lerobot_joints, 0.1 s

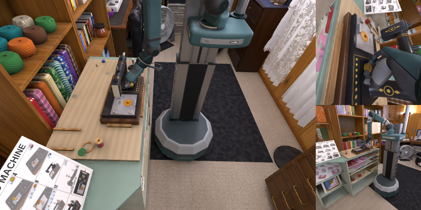R joints 65 51 130 -43 -32, 244 -409 954, -22 -27 -94, 76 -64 1, 11, tips 17 29 106, 19 66 108, 6 45 69. Torso joints 838. Base. Camera 954 -258 1606, -66 0 -75, -2 100 2
{"j1.pos": 65.1, "j2.pos": 51.1, "j3.pos": 129.7, "j4.pos": -42.8, "j5.pos": -31.9, "grip.pos": 12, "thumb_x.pos": 17.2, "thumb_y.pos": 29.3, "thumb_z.pos": 106.0, "index_x.pos": 18.6, "index_y.pos": 65.9, "index_z.pos": 108.4, "middle_x.pos": 6.5, "middle_y.pos": 45.0, "middle_z.pos": 69.4, "t1.pos": 837.5, "forward.pos": 0.0, "left.pos": 0.0, "turn_left.pos": 0.0}

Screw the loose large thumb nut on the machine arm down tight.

{"j1.pos": 65.2, "j2.pos": 51.4, "j3.pos": 129.5, "j4.pos": -43.0, "j5.pos": -31.8, "grip.pos": 17, "thumb_x.pos": 18.9, "thumb_y.pos": 26.2, "thumb_z.pos": 106.2, "index_x.pos": 17.0, "index_y.pos": 69.4, "index_z.pos": 107.3, "middle_x.pos": 6.5, "middle_y.pos": 45.0, "middle_z.pos": 68.6, "t1.pos": 837.4, "forward.pos": 0.1, "left.pos": 0.0, "turn_left.pos": 0.0}
